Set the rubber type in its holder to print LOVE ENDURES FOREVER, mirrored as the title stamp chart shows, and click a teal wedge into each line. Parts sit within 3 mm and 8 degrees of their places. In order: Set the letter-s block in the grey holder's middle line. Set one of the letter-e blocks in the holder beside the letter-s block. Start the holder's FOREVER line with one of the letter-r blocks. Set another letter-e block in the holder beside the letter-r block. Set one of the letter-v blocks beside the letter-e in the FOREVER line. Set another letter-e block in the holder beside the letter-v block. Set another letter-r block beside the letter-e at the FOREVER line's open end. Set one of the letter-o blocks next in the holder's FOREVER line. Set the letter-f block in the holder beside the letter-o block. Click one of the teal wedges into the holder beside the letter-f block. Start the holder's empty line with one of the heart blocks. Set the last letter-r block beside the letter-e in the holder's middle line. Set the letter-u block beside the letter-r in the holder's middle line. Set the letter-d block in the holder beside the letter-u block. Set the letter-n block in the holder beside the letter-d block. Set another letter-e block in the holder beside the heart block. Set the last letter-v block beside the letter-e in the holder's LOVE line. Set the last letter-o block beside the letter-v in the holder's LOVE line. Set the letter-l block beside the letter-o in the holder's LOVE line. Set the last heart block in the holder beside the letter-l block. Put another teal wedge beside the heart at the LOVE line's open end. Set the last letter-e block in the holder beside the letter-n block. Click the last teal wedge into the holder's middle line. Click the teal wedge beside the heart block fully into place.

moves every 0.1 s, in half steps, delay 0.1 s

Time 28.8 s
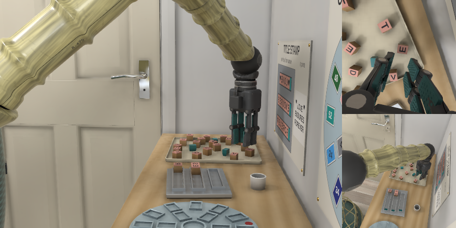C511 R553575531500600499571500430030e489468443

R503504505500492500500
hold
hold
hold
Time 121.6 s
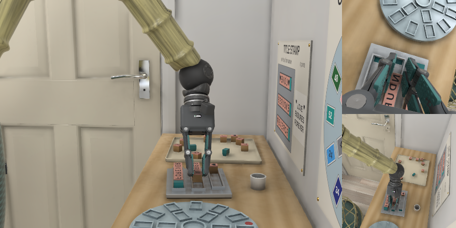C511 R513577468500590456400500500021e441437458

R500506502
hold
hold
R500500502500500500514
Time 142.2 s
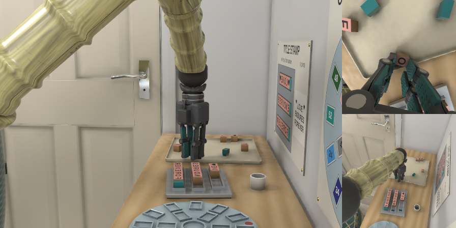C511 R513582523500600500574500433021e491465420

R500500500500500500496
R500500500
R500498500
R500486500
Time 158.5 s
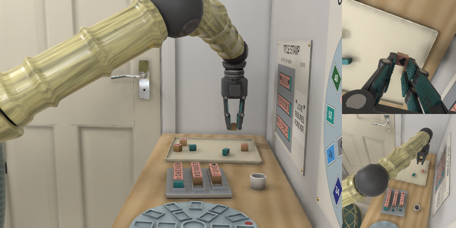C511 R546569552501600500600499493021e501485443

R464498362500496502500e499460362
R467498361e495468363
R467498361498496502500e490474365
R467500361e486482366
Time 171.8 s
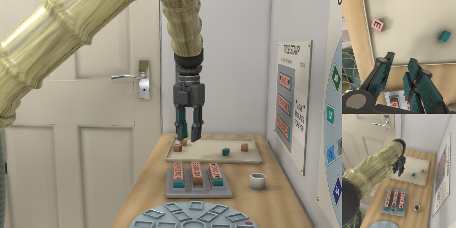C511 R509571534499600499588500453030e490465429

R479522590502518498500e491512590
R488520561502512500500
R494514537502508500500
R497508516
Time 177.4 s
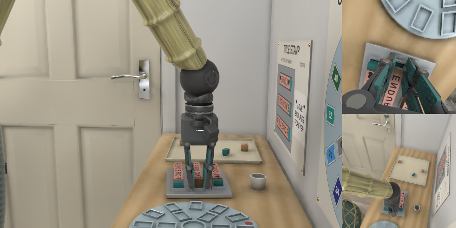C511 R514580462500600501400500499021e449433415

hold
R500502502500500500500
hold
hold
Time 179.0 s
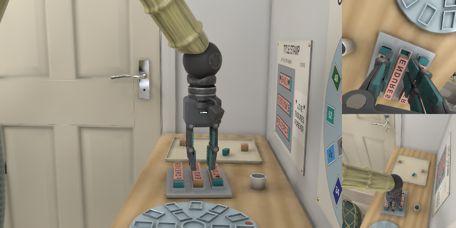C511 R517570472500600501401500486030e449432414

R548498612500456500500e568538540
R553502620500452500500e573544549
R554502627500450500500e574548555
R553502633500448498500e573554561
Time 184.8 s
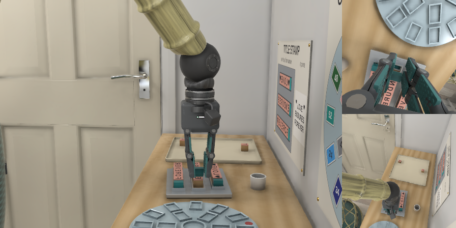C511 R514573457500600500400500500021e445431408

R498524502
R497520504
R499518504
R500520502e518508503
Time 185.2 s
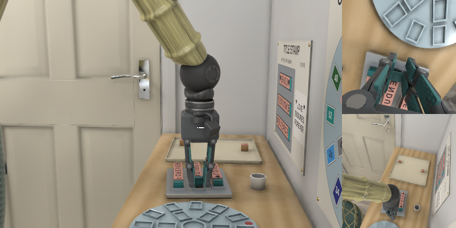C511 R514578457500600500400500500021e448432411

R500518500
R500512500
hold
hold
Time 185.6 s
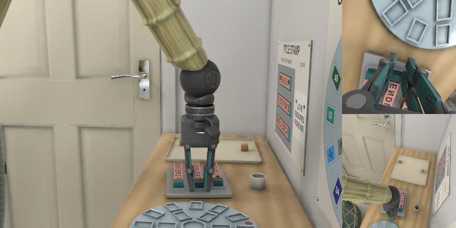C511 R514580457500600501400500500021e449433410

R500506502
R500500502
hold
hold
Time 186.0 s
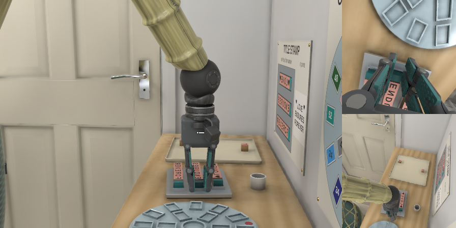C511 R514580457500600500400500500021e449433410

hold
R500502502500502500514
R500502502500502500511
hold
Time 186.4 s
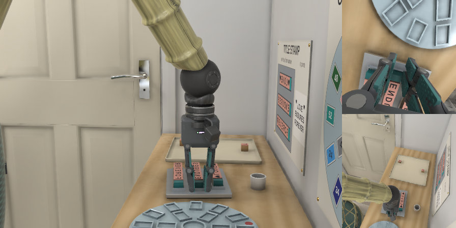C511 R514580457500600500400500500035e449433411

hold
hold
Re508506477
Re518512454
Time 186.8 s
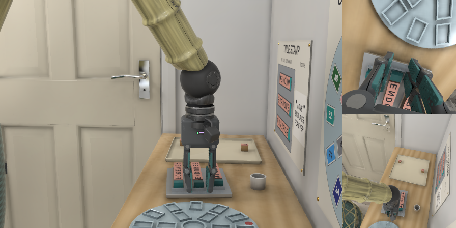C511 R514580457500600500400500500032e450433409

Re523516445
Re523518445
Re524520443
Re526522443
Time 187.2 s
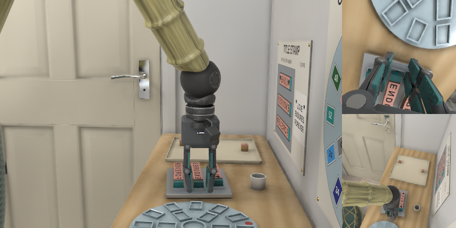C511 R514580457500600500400500500032e455437397

R500502500e526526441
Re526528441
Re526530441
Re528532442
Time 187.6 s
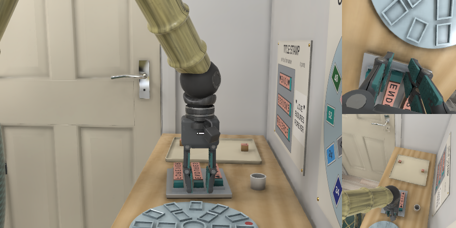C511 R514581457500600500400500500032e460443385

Re528538442
R500500502e530542442
Re530544442
Re530546444
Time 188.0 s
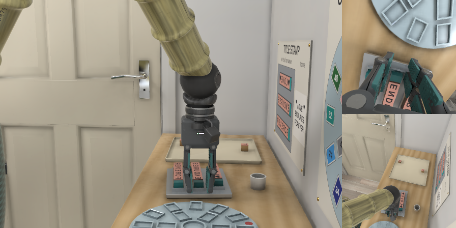C511 R514581457500600500400500500032e467451373

Re530550444
Re529552446
Re531556448
R500500502500500498500e531558450
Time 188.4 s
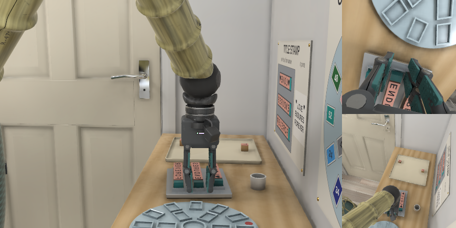C511 R514580457500600500400500500032e473462361

Re530560452
Re528562456
Re527562460
Re526562464
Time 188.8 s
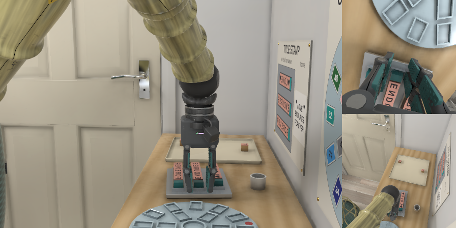C511 R514580457500600500400500500032e479476352

R500500500e526564466
Re525564470
Re523562473
R500494500e518554477
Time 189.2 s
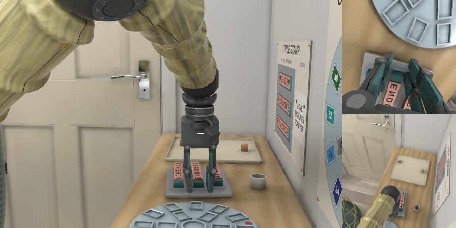C511 R514580457500600500400500500032e484489345

R500468500e503526482
R494436499e486496486
R477406494500494500500e471480479
R455390488500486500500e462480471
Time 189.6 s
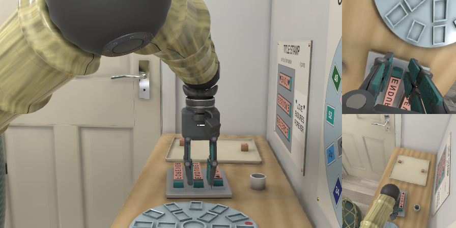C511 R513571457500600501400500499032e482491341

R427402478500478500500e465504458
R402430467500472502523e466522448
R385464460498466502500e467528446
R379488459498464502540e468532448
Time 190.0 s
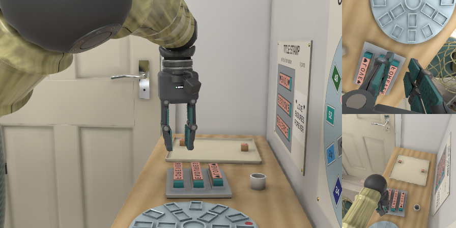C511 R496553451501600501402501482038e474494330

R389500463498468502532e473532455
R408502468500474502500e481532466
R436502481500482502500e495530479
R463500490499488504500e506528491
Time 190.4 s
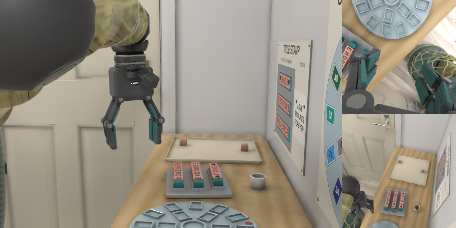C511 R474552443501600501408502461080e470501322

R483502495e507520495
R494502497
hold
R500500502
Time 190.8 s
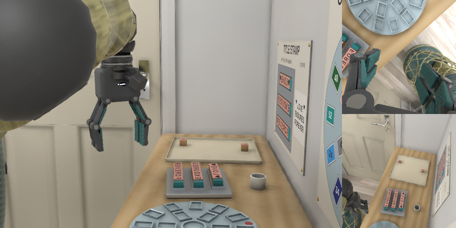C511 R471553442500600501409500458080e471503321

R503500505498500500460
R513502506498504500460
R529508511500508500460
R556520519500512500468
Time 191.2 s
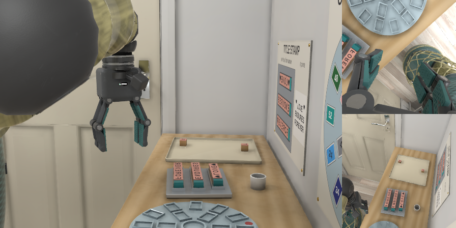C511 R473553443500600500409500460049e472502323

R581530528500518500500e526490529
R606540536500524500500e536492539
R623550539500528498500e542488550
R629552540500530498500e543484556
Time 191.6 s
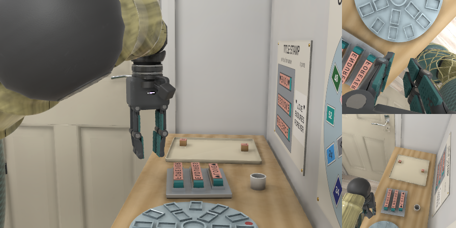C511 R492560449499600500404499473030e479499332

R625550541500530498500e543484560
R609546537500526498500e539488557
R590538529501520496500e533494548
R561524520501514496500e523496532
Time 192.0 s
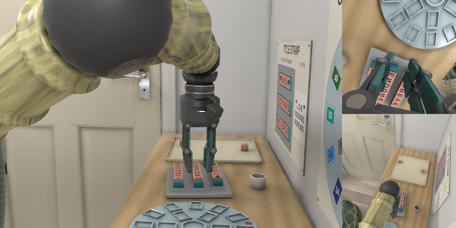C511 R517571457498600499400498493030e488497344

R536514512501508496500e513498518
R515504507
R504500503500502498500
hold
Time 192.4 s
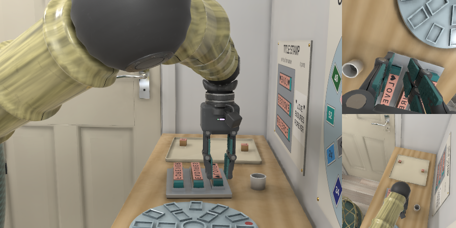C511 R524573460499600499400499499030e490496347

hold
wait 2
R498500500
hold
R498498500
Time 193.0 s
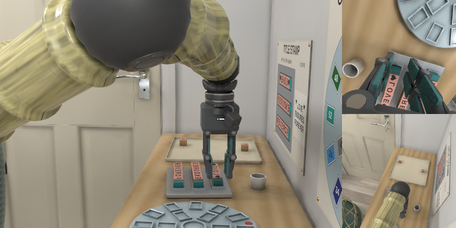C511 R524574460500600499400500499030e489496346

hold
hold
R500502500
R502510500
R502520500502500500500
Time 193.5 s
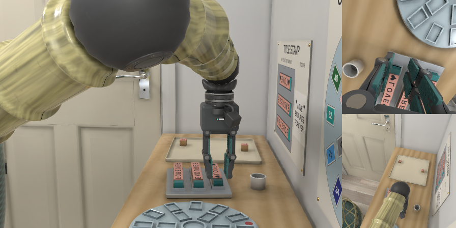C511 R524574459500600499400500499030e490496346

R500524500
R500524500
R500518500
R498510500
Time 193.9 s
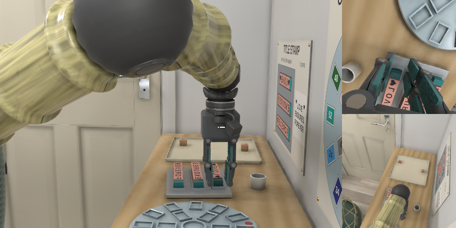C511 R525579459500600500400500499030e490498346

R498504500
hold
hold
R500498502500500500489
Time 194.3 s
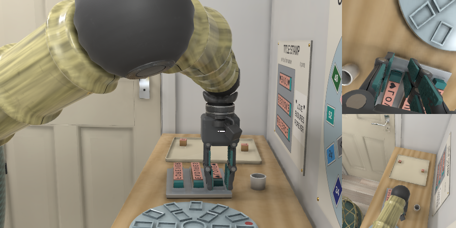C511 R525580459500600500400500499030e490498346

hold
hold
R498500500500500500496
hold
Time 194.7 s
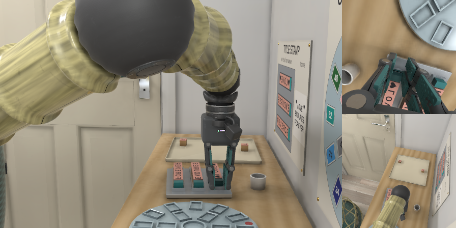C511 R525580459500600500400500499021e490498346

R500496500e502506498
R500492500
R500486502
R498478502
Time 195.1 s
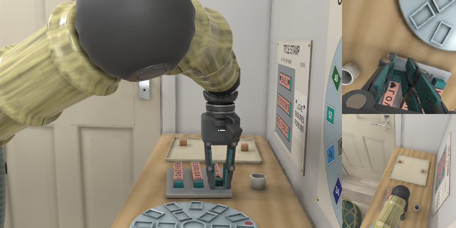C511 R525579459499600500400499499021e490498346

R498466498
R501460496
R500472498
R500490500
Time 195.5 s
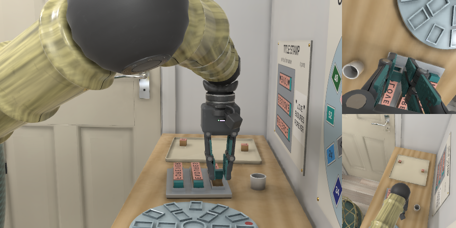C511 R525572459500600501400500499021e488496345

hold
hold
R498510500500500500490e504510499
R498522498e504514499
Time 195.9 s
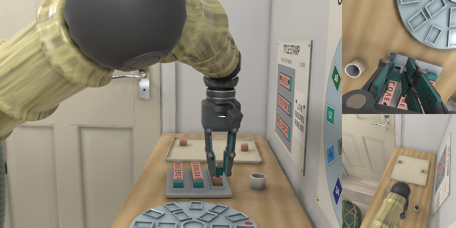C511 R525572459500600500400500499021e489497345

R500526500e506510501
R499522504e506506503
R499520506e507504507
R499520504e505506505
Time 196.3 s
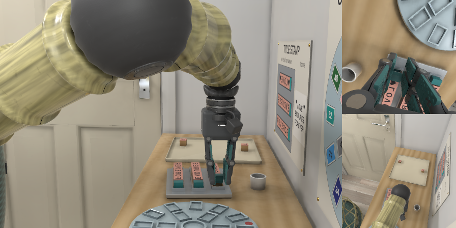C511 R525578459499600500400499499021e490498346

R500518502e504506501
R498518500
R498512500
hold
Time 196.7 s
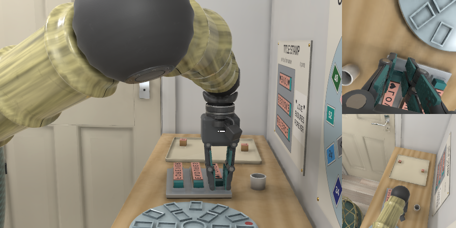C511 R525580459500600501400500499021e490499345

hold
R498506502
R498500502
hold
hold
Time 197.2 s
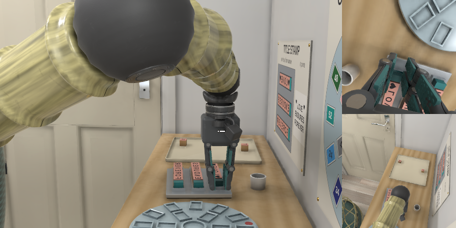C511 R525580459500600501400500499021e490499346

hold
R498502502500500502515
R498502502500500500511
hold
R500500500
R500496500
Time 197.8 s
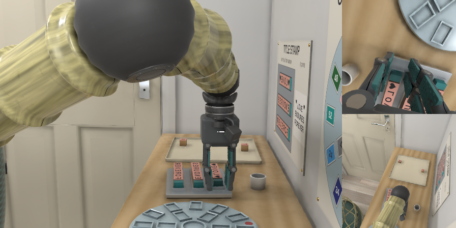C511 R525580459500600501400500499032e490499346

R498472500
R494444499500496500500e489486494
R476412500501488496500e478480486
R455398501501476492500e471478479
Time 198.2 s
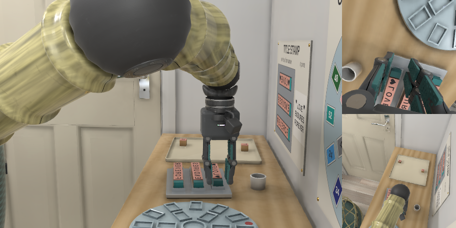C511 R524572459500600501400500497032e488496344

R423404499500460488500e465482468
R399426497501444484523e464492461
R379458496499434480500e466500460
R369480494498430477540e469504464
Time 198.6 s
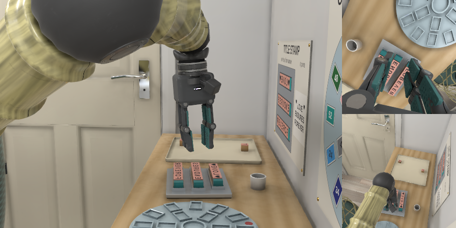C511 R506554458511599504407511465046e480494336

R377492496495434481525e476502474
R399494495493446483500e482496485
R431498499494464489500
R458500499497478495500
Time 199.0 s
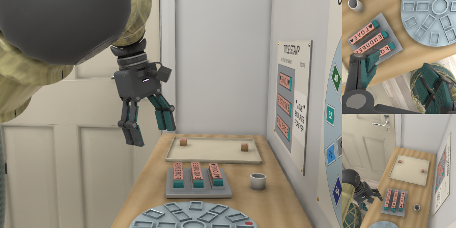C511 R482552457524597507434522428080e476493332

R480500499498488500500
hold
R500500502
hold
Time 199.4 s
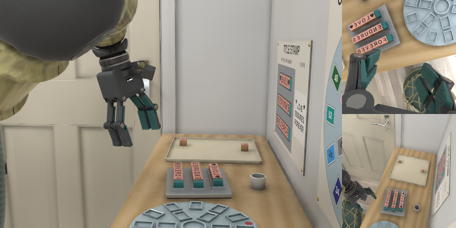C511 R479552456524597508439522423080e475493332

hold
hold
hold
hold
